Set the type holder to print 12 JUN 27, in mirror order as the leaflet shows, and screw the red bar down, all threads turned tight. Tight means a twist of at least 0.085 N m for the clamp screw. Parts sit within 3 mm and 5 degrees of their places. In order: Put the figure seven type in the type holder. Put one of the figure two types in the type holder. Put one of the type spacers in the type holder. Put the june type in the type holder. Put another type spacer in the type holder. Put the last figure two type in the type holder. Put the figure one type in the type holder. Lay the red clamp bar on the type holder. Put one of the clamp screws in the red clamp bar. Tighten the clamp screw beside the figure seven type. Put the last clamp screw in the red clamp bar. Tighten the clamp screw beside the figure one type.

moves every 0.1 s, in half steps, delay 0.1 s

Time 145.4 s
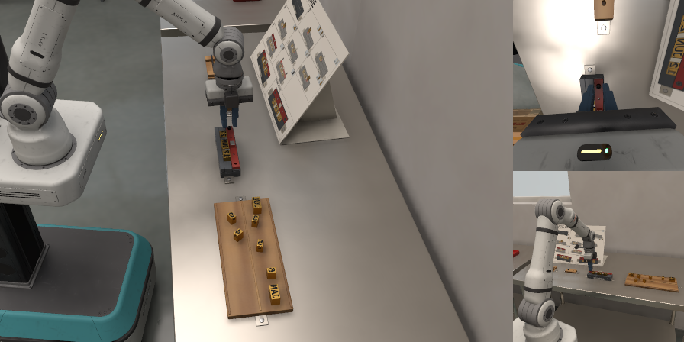C544 R492729526500600500595500530016e414619524

R500500500500392500500
R500500498500392500500
R500500498500392500500
R500500500500392500500
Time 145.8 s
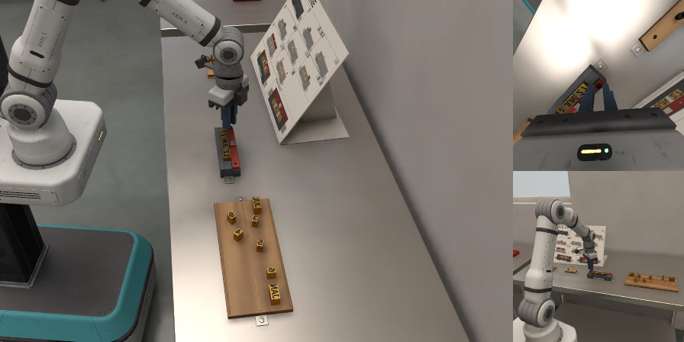C544 R492729525500600500536500593016e414618524

R500500502500392500500
R500500500500392500500
R500500500500392500500
R500500500498392500500
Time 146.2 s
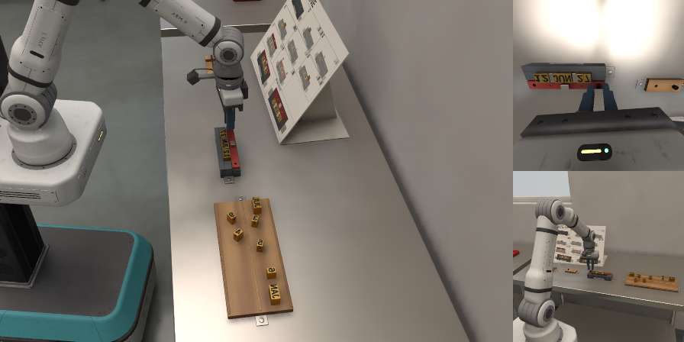C544 R492729525500600500458500591016e414619524

R500500500498392500500
R500498500500392500500
R500498500500392500500
R500500500500394500500
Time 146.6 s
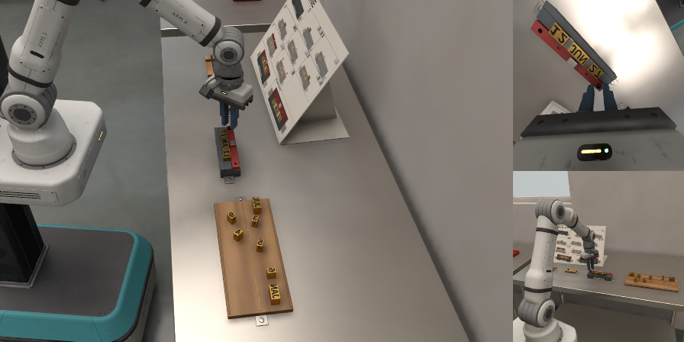C544 R492729525500600500409500542016e414619524

R498500500500394500500
R500502500500400500500
R500510500500436500500
R500520500500476500500
